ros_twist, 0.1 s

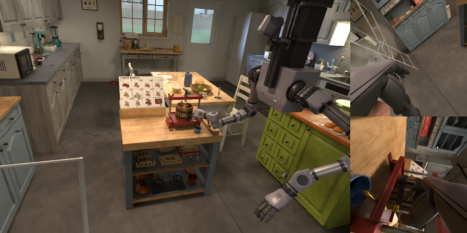R 334 -513 877, -17 -89 -43, 95 -26 16, 18, tips 15 23 124, 22 69 125, 5 43 74, -11 40 66, -27 38 59. L 331 483 852, 0 0 -100, -100 0 0, 96, tips 15 12 123, 26 -105 124, 5 -106 125, -16 -106 122, -40 -102 103. Base. Camera 991 1026 1653, -26 -86 -43, -96 25 7

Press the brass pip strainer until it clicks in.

right_twist: {linear: {x: -0.005, y: 0.016, z: 0.056}, angular: {x: 0.77, y: -0.68, z: -0.34}}
right_gripper: {position: 0.018}
right_thumb: {thumb_x: 0.000, thumb_y: 0.000, thumb_z: 0.000}
right_index: {index_x: 0.000, index_y: 0.000, index_z: 0.000}
right_middle: {middle_x: 0.000, middle_y: 0.000, middle_z: 0.000}
right_ring: {ring_x: 0.000, ring_y: 0.000, ring_z: 0.000}
right_little: {little_x: 0.000, little_y: 0.000, little_z: 0.000}
left_twist: {linear: {x: 0.000, y: 0.000, z: 0.000}, angular: {x: 0.00, y: 0.00, z: 0.00}}
left_gripper: {position: 0.096}
left_thumb: {thumb_x: 0.000, thumb_y: 0.000, thumb_z: 0.000}
left_index: {index_x: 0.000, index_y: 0.000, index_z: 0.000}
left_middle: {middle_x: 0.000, middle_y: 0.000, middle_z: 0.000}
left_ring: {ring_x: 0.000, ring_y: 0.000, ring_z: 0.000}
left_little: {little_x: 0.000, little_y: 0.000, little_z: 0.000}
cmd_vel: {linear: {x: 0.000, y: 0.000}, angular: {z: 0.00}}
